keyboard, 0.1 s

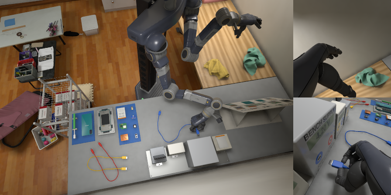R 325 1110 253, 8 89 -46, -98 0 -18, 5, tips 18 32 107, 18 60 108, 7 45 63, -10 43 56, -22 42 50. L 596 731 762, 49 87 9, -85 50 -16, 96, tips 15 12 123, 21 -106 124, 4 -106 125, -13 -107 122, -28 -104 102. Base. Camera 1157, -1 91 41, 100 1 0

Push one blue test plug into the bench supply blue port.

R> d1 s6 e1 j1 x5
